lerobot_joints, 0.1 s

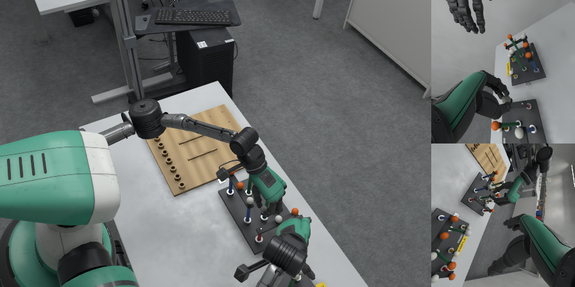R joints -1 114 39 103 121 -64 -57, 540 -309 329, 46 -27 -84, 31 94 -13, 96, tips 15 -12 123, 21 106 124, 4 106 125, -13 107 122, -28 104 102. L joints 106 11 -74 74 92 -70 -9, 567 -118 208, 0 0 -100, -33 94 0, 13, tips 15 -31 124, 24 -59 125, 6 -59 125, -10 -42 56, -22 -42 51. Torso joints 151. Base. Camera 180 -571 1211, 29 56 -78, 89 -45 1
{"right_j1.pos": -1.4, "right_j2.pos": 113.9, "right_j3.pos": 39.2, "right_j4.pos": 102.8, "right_j5.pos": 121.1, "right_j6.pos": -63.6, "right_j7.pos": -56.9, "right_grip.pos": 100, "right_thumb_x.pos": 15.0, "right_thumb_y.pos": -12.0, "right_thumb_z.pos": 123.1, "right_index_x.pos": 21.1, "right_index_y.pos": 105.6, "right_index_z.pos": 124.2, "right_middle_x.pos": 4.0, "right_middle_y.pos": 106.3, "right_middle_z.pos": 125.3, "right_ring_x.pos": -12.5, "right_ring_y.pos": 106.7, "right_ring_z.pos": 121.6, "right_little_x.pos": -28.2, "right_little_y.pos": 104.4, "right_little_z.pos": 102.2, "left_j1.pos": 106.1, "left_j2.pos": 11.3, "left_j3.pos": -73.9, "left_j4.pos": 73.6, "left_j5.pos": 92.4, "left_j6.pos": -69.7, "left_j7.pos": -8.7, "left_grip.pos": 14, "left_thumb_x.pos": 15.1, "left_thumb_y.pos": -31.0, "left_thumb_z.pos": 124.2, "left_index_x.pos": 24.0, "left_index_y.pos": -59.1, "left_index_z.pos": 125.2, "left_middle_x.pos": 6.1, "left_middle_y.pos": -59.3, "left_middle_z.pos": 124.8, "left_ring_x.pos": -9.7, "left_ring_y.pos": -42.2, "left_ring_z.pos": 55.9, "left_little_x.pos": -22.0, "left_little_y.pos": -41.9, "left_little_z.pos": 50.6, "t1.pos": 151.1, "forward.pos": 0.0, "left.pos": 0.0, "turn_left.pos": 0.0}

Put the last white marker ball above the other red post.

{"right_j1.pos": -1.4, "right_j2.pos": 113.9, "right_j3.pos": 39.3, "right_j4.pos": 102.7, "right_j5.pos": 121.2, "right_j6.pos": -63.7, "right_j7.pos": -56.9, "right_grip.pos": 100, "right_thumb_x.pos": 14.9, "right_thumb_y.pos": -12.0, "right_thumb_z.pos": 123.1, "right_index_x.pos": 21.1, "right_index_y.pos": 105.6, "right_index_z.pos": 124.3, "right_middle_x.pos": 3.9, "right_middle_y.pos": 106.3, "right_middle_z.pos": 125.3, "right_ring_x.pos": -12.6, "right_ring_y.pos": 106.7, "right_ring_z.pos": 121.6, "right_little_x.pos": -28.2, "right_little_y.pos": 104.3, "right_little_z.pos": 102.2, "left_j1.pos": 102.4, "left_j2.pos": 12.5, "left_j3.pos": -77.7, "left_j4.pos": 76.3, "left_j5.pos": 90.1, "left_j6.pos": -64.1, "left_j7.pos": -8.0, "left_grip.pos": 0, "left_thumb_x.pos": 16.2, "left_thumb_y.pos": -41.4, "left_thumb_z.pos": 121.5, "left_index_x.pos": 22.8, "left_index_y.pos": -53.3, "left_index_z.pos": 123.2, "left_middle_x.pos": 6.0, "left_middle_y.pos": -54.7, "left_middle_z.pos": 122.9, "left_ring_x.pos": -9.8, "left_ring_y.pos": -41.5, "left_ring_z.pos": 56.3, "left_little_x.pos": -21.7, "left_little_y.pos": -41.9, "left_little_z.pos": 50.6, "t1.pos": 150.6, "forward.pos": 0.0, "left.pos": 0.0, "turn_left.pos": 0.0}
